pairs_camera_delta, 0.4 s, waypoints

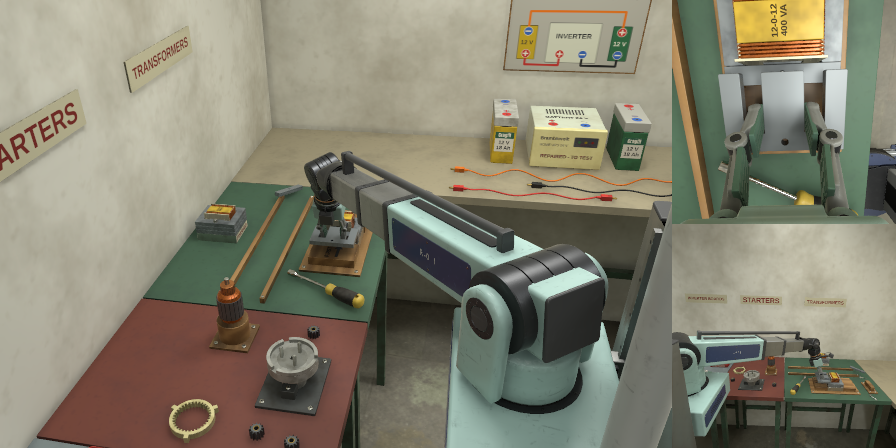R -6 25 1535, 9 63 77, 98 8 -19, 38. Base. Camera 890, -3 -86 -51

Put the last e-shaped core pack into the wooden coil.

position x=+2 y=-4 z=+11 rotation rx=+0.1 ry=+0.0 rz=+0.0 grip=-10 | base forward=+0 left=+0 turn_left=+0.0
